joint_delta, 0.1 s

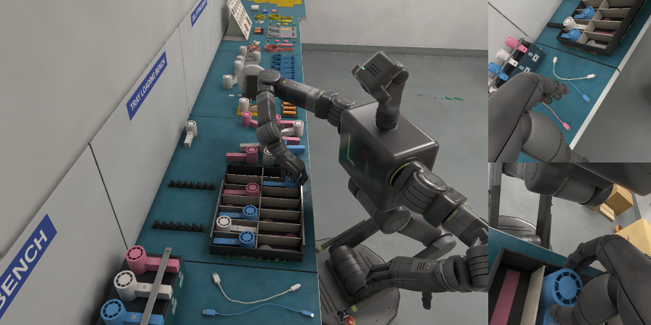R joints 104 57 -102 130 124 -69 -78, 265 -146 846, 2 3 -100, -78 63 0, 43, tips 16 17 124, 23 75 125, 6 74 125, -10 43 56, -22 41 51. L joints 114 107 -70 112 125 -95 -36, 276 440 1030, 0 0 -100, -62 78 0, 96, tips 15 12 123, 21 -106 124, 4 -106 125, -13 -107 122, -28 -104 102. Torso joints 195. Base. Camera 727 725 1736, -23 -74 -64, -96 29 0

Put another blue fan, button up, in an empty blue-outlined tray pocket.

R497496500500498497495487t500500500i500501501r500500500l501499501 B500500500
